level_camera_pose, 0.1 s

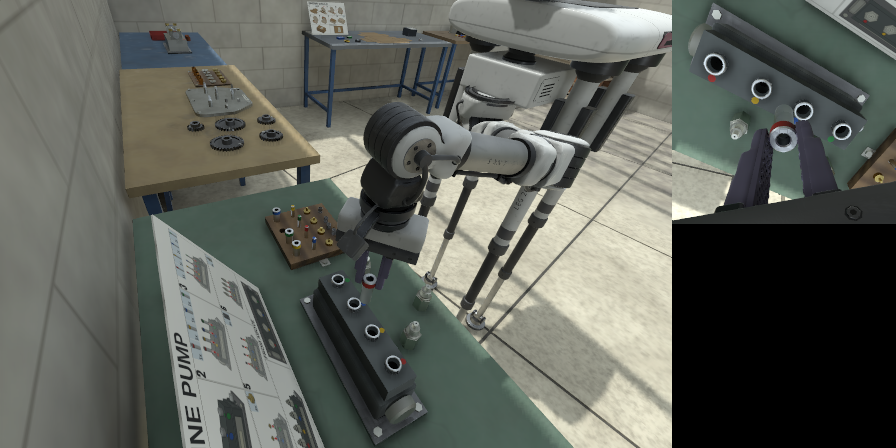R 82 365 320, 0 100 1, -94 0 34, 21. Base. Camera 596, 5 64 77, 100 -8 0
R520591330500600501406500534021 B500500500

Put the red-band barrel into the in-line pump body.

R527593319500600501406500534013
